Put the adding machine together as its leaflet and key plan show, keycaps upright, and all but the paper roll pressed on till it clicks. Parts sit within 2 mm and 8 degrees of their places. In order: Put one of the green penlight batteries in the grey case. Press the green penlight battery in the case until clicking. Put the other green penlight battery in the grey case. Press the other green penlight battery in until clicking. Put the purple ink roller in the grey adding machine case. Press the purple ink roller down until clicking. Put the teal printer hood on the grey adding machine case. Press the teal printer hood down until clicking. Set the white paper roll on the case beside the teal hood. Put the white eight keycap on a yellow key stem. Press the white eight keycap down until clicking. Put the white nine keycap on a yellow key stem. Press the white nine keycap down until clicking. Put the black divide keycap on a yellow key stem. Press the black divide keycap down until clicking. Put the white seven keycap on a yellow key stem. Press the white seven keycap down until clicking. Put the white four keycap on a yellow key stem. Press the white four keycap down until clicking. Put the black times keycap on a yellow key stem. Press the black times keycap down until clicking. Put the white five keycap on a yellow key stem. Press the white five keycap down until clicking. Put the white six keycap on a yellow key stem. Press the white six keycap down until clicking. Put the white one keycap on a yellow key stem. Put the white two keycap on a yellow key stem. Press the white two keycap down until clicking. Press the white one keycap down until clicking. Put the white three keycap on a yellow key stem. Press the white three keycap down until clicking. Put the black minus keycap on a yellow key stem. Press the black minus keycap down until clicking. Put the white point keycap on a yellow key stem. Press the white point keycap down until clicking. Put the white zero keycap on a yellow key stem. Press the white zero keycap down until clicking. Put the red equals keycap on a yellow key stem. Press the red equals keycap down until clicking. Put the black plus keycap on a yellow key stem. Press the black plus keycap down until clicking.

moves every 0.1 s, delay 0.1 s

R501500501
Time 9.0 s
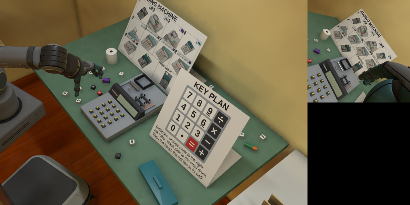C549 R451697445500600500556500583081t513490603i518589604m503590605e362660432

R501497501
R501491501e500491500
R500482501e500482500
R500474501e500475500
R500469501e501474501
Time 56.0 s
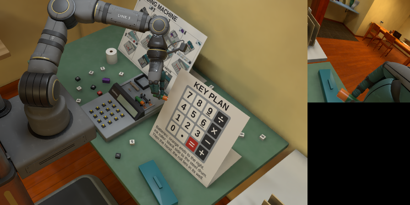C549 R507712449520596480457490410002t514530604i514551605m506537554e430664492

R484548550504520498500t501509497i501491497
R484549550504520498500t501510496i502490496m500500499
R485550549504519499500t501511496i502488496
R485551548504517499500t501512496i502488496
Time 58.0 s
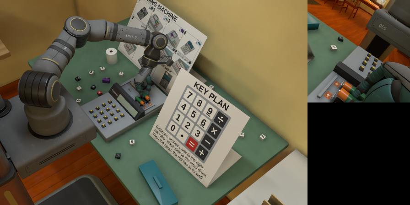C549 R494757490516597479420500440001t514530604i513550605m506537554e435688498

R501506500
R500505499
hold
R500502499t499507498i501493498m500500501
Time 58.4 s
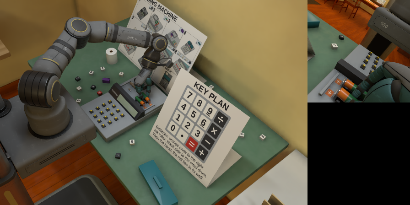C549 R494759491516597479420500440001t515530604i513550605m506537554e435689498

Rt499509498i501492498
Rt499510497i501491497m499500500
Rt500512496i502490496m500500499
Rt500509497i501492497
Rt500503499i500497499m501500500
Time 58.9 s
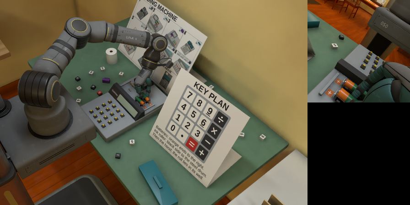C549 R494759491516597479420500440001t514530604i513549605m505537554e435689498

Rt500499500i500501500m500500501
Rt500498500i500502500
Rt500498500i500502500
Rt500498500i500503500
Rt500496500i500504500
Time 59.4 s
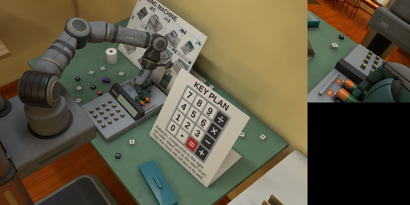C549 R494759491516597479420500440004t514527605i513551605m506537554e435689498

hold
Ri500501500
Rt499499500m500500502
R501498499501500501500m500500505
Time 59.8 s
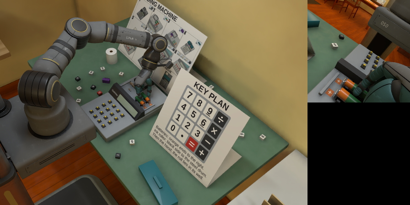C549 R494759490516597479420500440010t514524605i513555605m506537555e435689498

R501493499506500504500m500500503
R502488498512500508500t499500500i499500500
R502488497515500511500m500500502
R502491496515500512500t499503500i499499500m499499504
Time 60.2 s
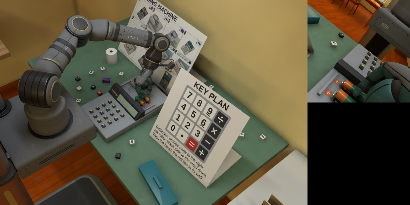C549 R494757491510599488420501440010t513524605i513555605m506537558e437686497

R502496497510500508500t500505500i501496500
R501500498505500504500t500505500
Rt500505500i500496500
R501502499t500505500i500496500
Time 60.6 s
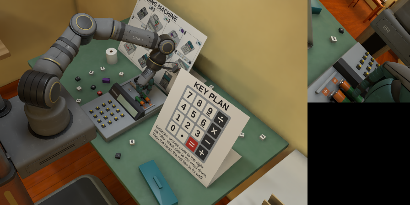C549 R494756490500600500420500439003t513528605i513552605m505536562e441682495

R501502499t500505500i500496500
R501503500t500505500i501496500
R500504500t500505500i501496500
R500506500t500504500i501496500
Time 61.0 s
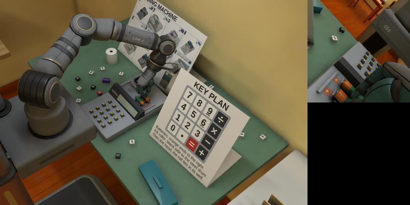C549 R495757490500600500420500440000t513533605i514547605m505536562e441683495

R500509499i500496500
R500512499t500503499i500498499e501509501
R500512499t501508497i501494497m500500499e500509501
Rm501500498
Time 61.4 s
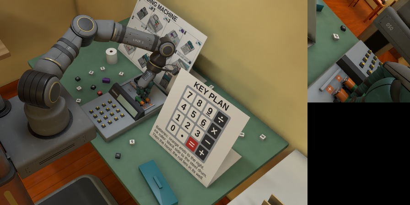C549 R495759490501600500420500440000t512534605i514545606m505536562e442684495

Rt501508497m501500497
hold
hold
R498499500500498501500t500504499i500497499
R496490502500494501500t500500501i500500501m500500501
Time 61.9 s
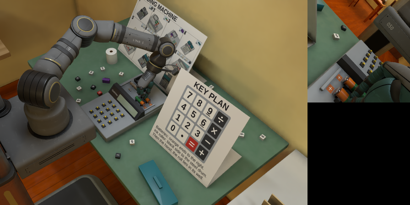C549 R495759490501600500420501439000t512535604i514545605m506536559e442685495

R488482507500481500500t500499500i500501500
R479478513500468500500t500495500i500504500
R472481519500456500500t500490499i499509499m500500502e444486511
R469487522499450500500t500485499i499515500e438487507
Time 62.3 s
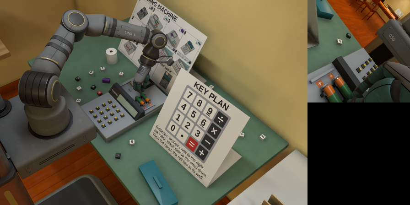C549 R490753493501600501439501421000t513533605i514547605m506536560e434681497

R468493523499448500500t500482500i499519501e436488502
R468497524499448500500t500485500m499500501e437486495
R468500524499448500500i499507500e439488490
R468502525499448500500e442488485
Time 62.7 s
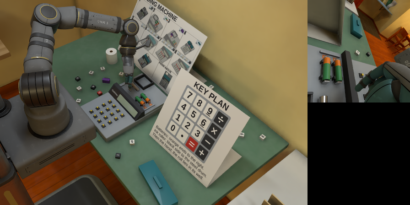C549 R478751502500600500500500400024t513515605i513566606m505536562e411676498

R468504525500447500500e447488481
R467507526500448500500
R467509527500448500500
R467511528500448500500
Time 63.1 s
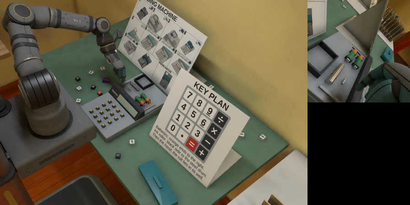C549 R466753512500600500561500421027t512512604i512566605m505536562e392671492

R467514528500451500500
R469515526500456500500
R475514521500466500500
R482510515500477500500
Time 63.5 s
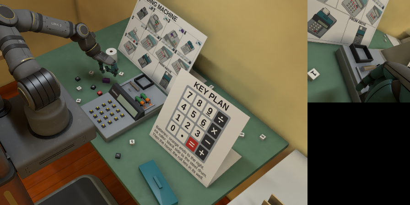C549 R454758521500600500595500470027t512512604i512566605m505536562e380667484

R491506508501488500500
hold
hold
hold
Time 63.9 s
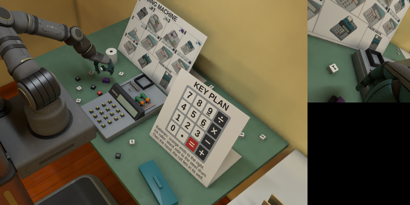C549 R451760524500600500599500485027t512512604i512566605m505536562e378667482

R501511500
R501522500
R501527499
R501523499
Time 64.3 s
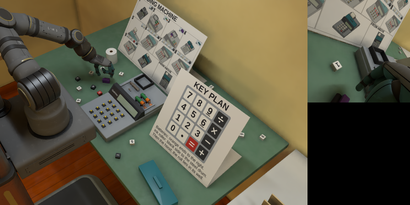C549 R451765525500600500599500484027t512512604i512566605m505536562e378669483

R501516499
R501510500t500504500i500497500
R501505500t500506500i500495500
R501502500
